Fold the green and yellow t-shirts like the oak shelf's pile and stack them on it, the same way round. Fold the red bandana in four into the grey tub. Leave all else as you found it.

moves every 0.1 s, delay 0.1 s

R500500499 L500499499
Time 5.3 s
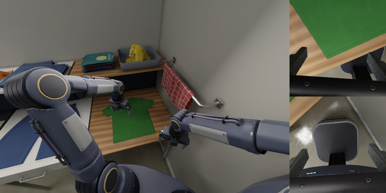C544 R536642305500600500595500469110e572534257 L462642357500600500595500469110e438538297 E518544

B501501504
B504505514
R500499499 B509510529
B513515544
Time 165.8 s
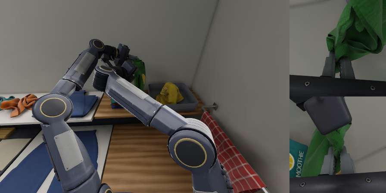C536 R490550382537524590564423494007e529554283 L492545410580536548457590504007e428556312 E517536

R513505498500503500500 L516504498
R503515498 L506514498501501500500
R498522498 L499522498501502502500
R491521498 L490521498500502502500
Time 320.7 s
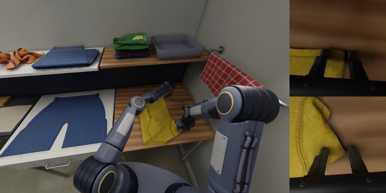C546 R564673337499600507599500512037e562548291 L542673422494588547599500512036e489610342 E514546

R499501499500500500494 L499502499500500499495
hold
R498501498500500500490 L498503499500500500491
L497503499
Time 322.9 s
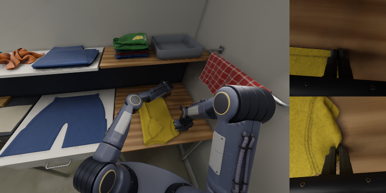C546 R561673337499600507599500512005e560548292 L539673422495588547599499512003e484608343 E514546

hold
hold
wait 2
R496490499501500497500 L497497498500499498500
R493479498501500494500 L495491498500499495500
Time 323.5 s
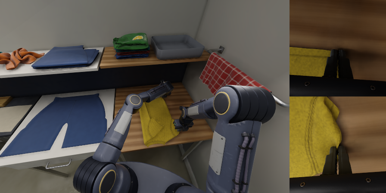C546 R561673337499600507599500512003e560548292 L539673422495588547599499512003e484608343 E514546

R488474498501500493500 L493487498501500493500
R486476497501500493500 L492486498501500494500
R483479497501500494500 L490488497501500494500
R480481497501500494500 L489489497500500494500
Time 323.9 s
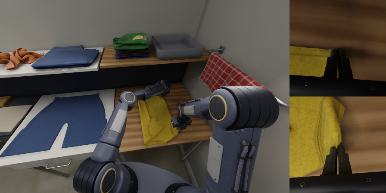C546 R557664336507599509599492512003e551543284 L537669421501588548599492513003e476604345 E514546

R477483497500500494500 L486491498500500495500
R476486497500500494500 L487492497500500495500
R475489496501500494500 L486494497501500495500
R475492495501500494500 L486495497501500495500
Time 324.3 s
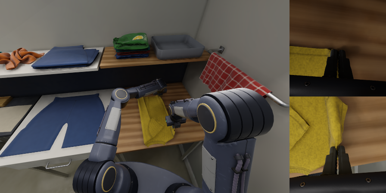C546 R548657335516598509598483512003e540540278 L532665420508587548598484513003e465600346 E514546

R474496496501500494500 L486497497501500495500e476501501
R473499496500500494500 L486498497500500494500
R473501496501499495500 L485500497500500494500
R474502496501499495500 L485500497501500495500
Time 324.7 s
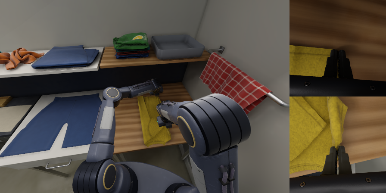C546 R538655334524596510596475512003e528541274 L526664419514586549597477512003e455598346 E514546

R475506496501500494500 L486503497501500495500
R476509496501500494500 L487504497501500494500
R479514496501500494500 L488507497500500494500
R483518497501500493500 L491508498501500494500
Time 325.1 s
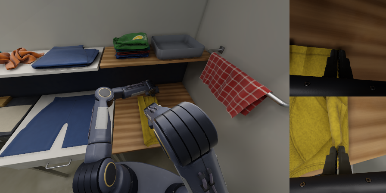C546 R527658332532594512594467512003e517545272 L520665418521584550594469512003e445598346 E514546

R488522498501500493500 L494511498501500493500
R491523498501500494500 L496512498501500494500
R496516498501500496500 L497508498500500496500
hold
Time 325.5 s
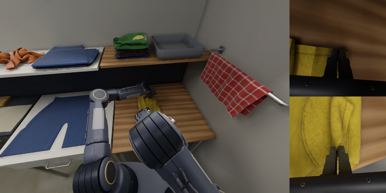C546 R521666332541590512590458511003e505554273 L517669418529581551591461512003e439601345 E514546

R501500499 L501499499
hold
hold
hold
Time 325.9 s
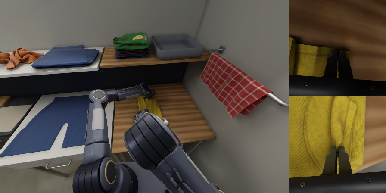C546 R521668332542590513589456511003e503556273 L517670418530581550591459512003e438602345 E514546

R501499499500500500510 L500499499501500500510
R500499499500500500505 L500499499501500500505
R500499499500500500508 L500499499500500500507
hold
R500498499500500500509 L501498499
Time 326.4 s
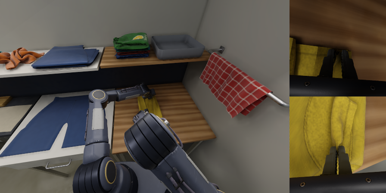C546 R521668332542590513589456511003e503556273 L517670418530581551591459512013e438601345 E514546

R499497500 L500497499500500500506
R497496499500500500512 L498497499500500500507
R494495498 L495497498
R490492498 L491496497
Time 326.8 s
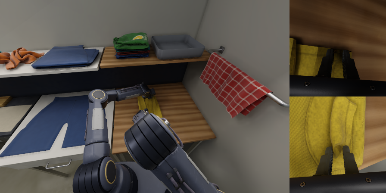C546 R520667332542590513589456511018e503556273 L516670418530581550591459512017e437601345 E514546

R486489497 L486495497
R488487497500500502500 L485494497500500501500e487499496
R495487498499500507500 L488493498500500503500
R502488499498500511500 L492492498499500505504
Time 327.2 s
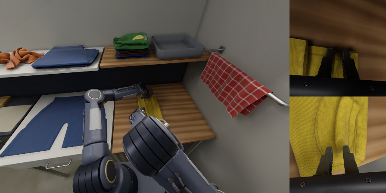C546 R515663331542590513590457512018e503554270 L511668417529581550591460512017e433600343 E514546

R506489499498500513500 L494491499498500506500
R509489499499500513500 L493490500498500507506
R512488499499500513500 L494490500498500507500
R517489499498500512500 L496489501499500506500
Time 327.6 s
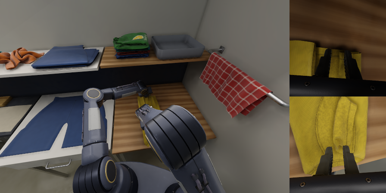C546 R517658331526596510596473512018e516546272 L508665417523584549594467513023e434597343 E514546

R522489499498500513500 L497488501499501506500
R520492499498500510500 L498490501499501505500
R511495499
R502498499500500501500 L500498499500500501503
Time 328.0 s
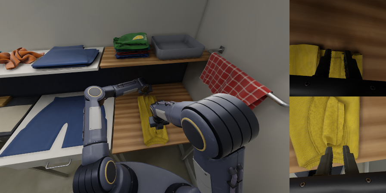C546 R524654331509599508599490513018e533539274 L506661418516587547596475512023e436593343 E514546

hold
hold
hold
hold
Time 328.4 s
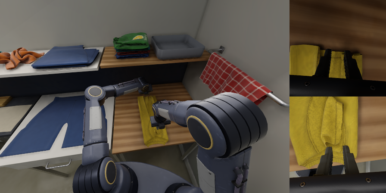C546 R525654331508599508599491513018e534539274 L506660418516587547596476512025e437593343 E514546

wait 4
L502499499
hold
hold
hold
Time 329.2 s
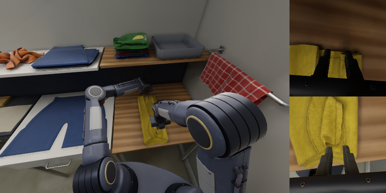C546 R525654331508599508599491513018e534539274 L507660418516587547596476512026e437593343 E514546

R509503508500500500494 L515500499499500503491
R516507516500500501490 L529501499498500506484
R519512519e505510520 L535503498497500507500
R515514515500500501482e503510519 L529505498497500507475
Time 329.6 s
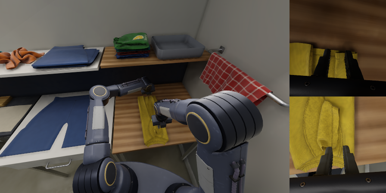C546 R528655335508599508599491513018e536540277 L512661418512588545597480512025e444594345 E514546

R510515512e502510518 L521506498497500508500
R506517508500500501500e501511517 L514508498497500507500
R503523504e497513518 L509514497498500505500
R500525501 L504519497
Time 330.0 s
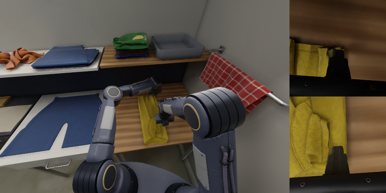C546 R532662340506600507599493513000e536545284 L521664418503591541599491513000e459597346 E514546

R496518501 L501515498
R490508501 L498507498
R482501500 L495500498
R475500499 L491499498
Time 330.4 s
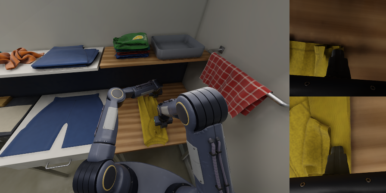C546 R531670341506600507599493513000e533549289 L522670417501591540599493513000e461599346 E514546

R468500499 L488500497e487501500
R464500499 L487500497e485503500
R461499499 L486499497e486501500
R462499500 L484499497e485498499
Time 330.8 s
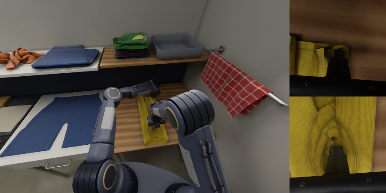C546 R520670341506600507599493513000e526551288 L519670416501591541599493513000e456599346 E514546

R465499501 L484499497e485496498
R468500501 L485500497
R476499502 L486499497
R484498504 L486498497
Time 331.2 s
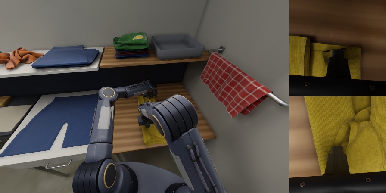C546 R505670342506600507599493513000e518554286 L512670416501591541599493513000e450598346 E514546

R492494506501500502500 L488496498499500501500
R497490507502500503500 L489493499499500502500
R501481508502500504500 L490488500499501503500
R502474509501500504500 L489483500498500503500
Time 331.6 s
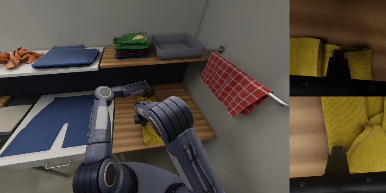C546 R499668344504600508599495513000e517555286 L506669415500592540599494513000e446596345 E514546

R502468510501500503500 L490480501498500503500
R503467510501500503500 L491479501498500503500
R502478506 L495486500
R502492502
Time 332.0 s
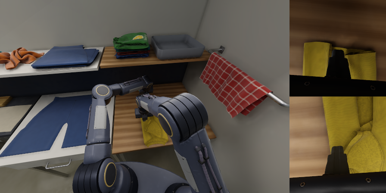C546 R500656348499599510599499513000e523550284 L502662416496593537599499513000e445592344 E514546

hold
hold
B500500501
B503497509
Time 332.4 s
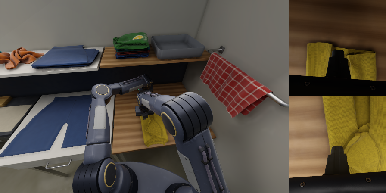C546 R500654349499600510599500513000e524549284 L501660416496593537599499513000e445591344 E514546

L500499499 B508492524
B514485541
B518481555
B521478564
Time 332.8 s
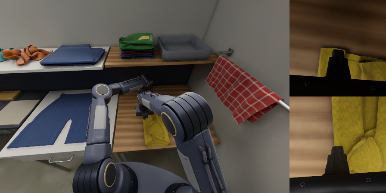C546 R500654349499599510599500513000e524549285 L502660416496593537599499513000e446591344 E514546

B523477569
B523477569
B521479564
B518482554
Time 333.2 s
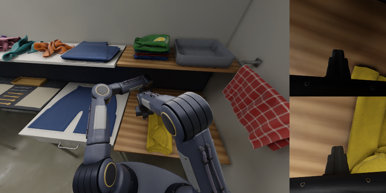C546 R500654349499600510599500513000e523549283 L501661416496593537599499513000e446591344 E514546

B513486540
B507492522
hold
hold
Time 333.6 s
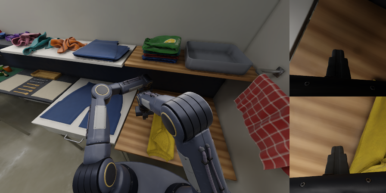C546 R500654349499600510599500513000e523549284 L501661416496593537599499513000e445591344 E514546

hold
hold
hold
hold
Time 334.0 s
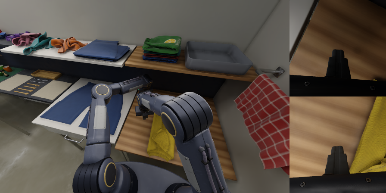C546 R500654349499599510599500513000e524549284 L501660416496593537599499513000e445591344 E514546

R501499499500499500510 L504498497499506501510
R502499499500499500508 L508498495499512501508
R503499499500498500500 L510497494498515501500
R504499499500498500509 L510497494498515501509
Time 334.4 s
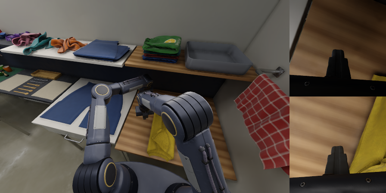C546 R500654349499600510599500514000e524549284 L503660415498593536600500505000e445591344 E514546

R504499499 L510498495498515502500
R505499500500498500504 L510499494498515502504
R505499500 L510498494498515501500
R506499500500498501503 L510497495498515501503
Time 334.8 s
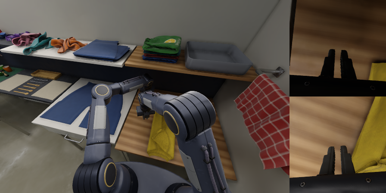C546 R502654350499600510599500517010e525549285 L507660413504594533598502480010e445591344 E514546

R506499500 L509498495499515501500e500507502
R508499500500498500503 L510498495499515502503
R508499500500498500500 L509499494498515502500
R508499501500498500500 L510499494498515502500
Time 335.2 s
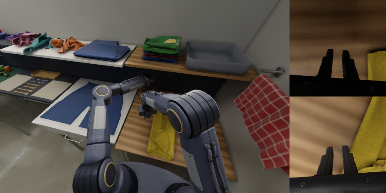C546 R504654350498600509598500519016e528548285 L511659411509595529591503460016e445593344 E514546

R508500501 L509499494498514501500
R508500501500498500505 L509498495498515501505
R509499501 L509498496498515501500
R510499502500498500500 L510499495498515501500
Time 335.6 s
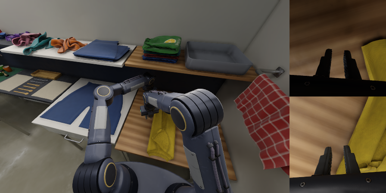C546 R508654351498600509598500522021e530548286 L514659409513596524581503441021e447594345 E514546

R510499501 L509499495498514502500
R510499501500498500505 L509499495498514502505e507508501
R510499502 L509499495499515501500
R510499502500498500503 L509500495498515501503
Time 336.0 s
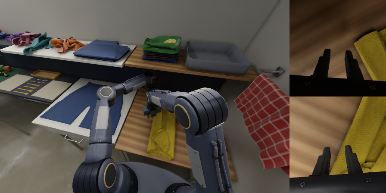C546 R511654352497600509597500524026e532548287 L518659408515597518566503425026e450596346 E514546

R510499502 L509499495498515502500
R511499502500498501500 L509499495498515502500
R511500502500497501500 L508499495499515501500
R511500502500496501503 L508500495499514500503
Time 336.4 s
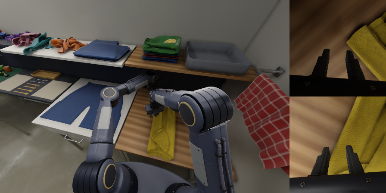C546 R516654353496600509596501526029e535548288 L522659406517598512549502413029e454598346 E514546

R512500502500496501500 L508500495499515499500
R513500503500495501500 L509501495500515499500
R515501504500495501500 L509503496500515499500
R515501505500494502500 L509504496500515499500
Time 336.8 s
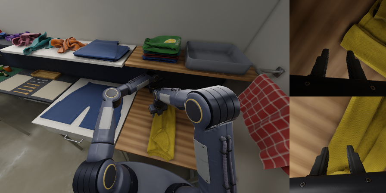C546 R520654355495600508594502533032e540548289 L525660405520598507529501404032e456600347 E514546

R516502506500494502500 L508506496500515499500e507512501
R518502506500494501504 L508506495500515499504
R519503507501495501500 L507508495500515499500
R519503507501495502505 L508507496500515499505
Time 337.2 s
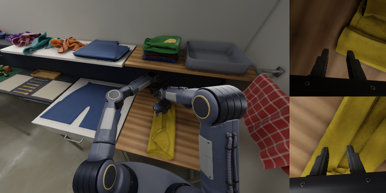C546 R527655357492599507591504541032e546549292 L528662403522598502507500400032e459604347 E514546

R519503508500494502500 L508508496500515499500
R520503508500494501500 L509508495500515499500
R520503508500495501500 L508508496500514499500
R519503507501495502500 L507508496500514499500
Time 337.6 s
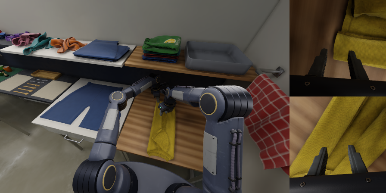C546 R534657360489599507588506547037e553551295 L531666402523597497488500401037e463607347 E514546

R512502504 L504504497500509500500
hold
hold
hold
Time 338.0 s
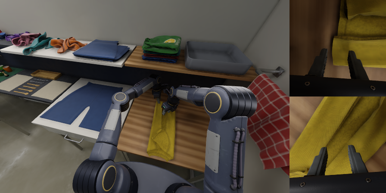C546 R540658363487599507586507551037e557552296 L533668401523597494475500403037e466608347 E514546

hold
hold
hold
L499499499
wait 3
R501499500
R504501502499499500500e497504504
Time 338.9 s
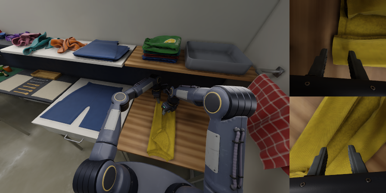C546 R539658363487599507586507551037e557552296 L533668401523597494475500403037e466608347 E514546

R511503507499497500500e495508509
R517506513499495500500e495513513
R523507518499494501500e496518517
R527509522499491501500e495523520 L500500499
